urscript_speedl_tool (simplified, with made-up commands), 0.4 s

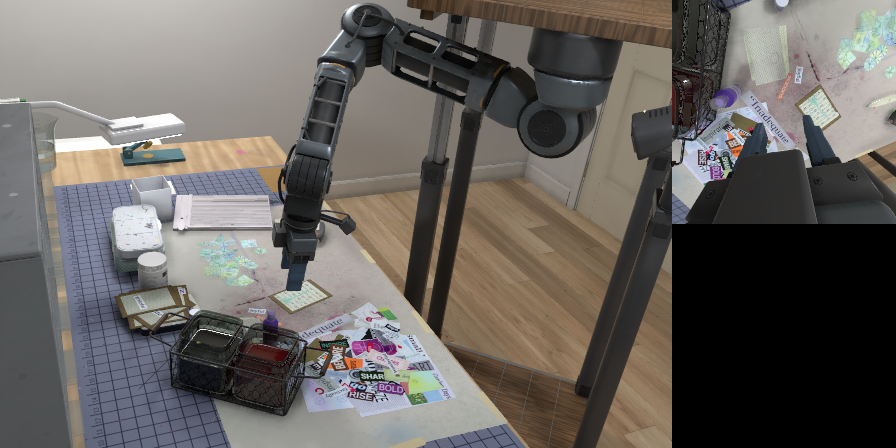R -30 719 1105, -9 99 14, -23 -16 96, 52. Camera 850, 4 48 88, 100 -8 0

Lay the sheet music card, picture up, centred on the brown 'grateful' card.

speedl(in_tool([-0.045, 0.127, 0.097, 0.03, -0.90, -0.76]), a=5)
rq_move(114)
